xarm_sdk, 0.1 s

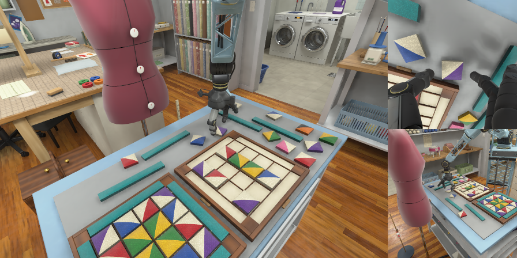R 587 -496 54, 0 0 -100, -31 -95 0, 85, tips 0 -55 176, 30 121 160, 0 53 178, -30 124 157. Base. Camera 499 240 563, 22 -78 -58, -97 -24 -5
arm.set_servo_cartesian([586.7, -495.6, 54.1, 180.0, 0.1, -18.3])
arm.set_gripper_position(474)
arm.move_thumb(0.0, -55.2, 175.9)
arm.move_index(30.3, 121.3, 160.1)
arm.move_middle(0.0, 53.0, 178.2)
arm.move_ring(-30.3, 124.3, 157.0)
base.move(0.0, 0.0, 0.0)

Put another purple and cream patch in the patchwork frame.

arm.set_servo_cartesian([586.0, -495.8, 51.9, 180.0, 0.0, -18.4])
arm.set_gripper_position(472)
arm.move_thumb(0.0, -54.4, 176.0)
arm.move_index(30.3, 124.9, 156.5)
arm.move_middle(0.0, 53.1, 178.1)
arm.move_ring(-30.3, 123.9, 157.3)
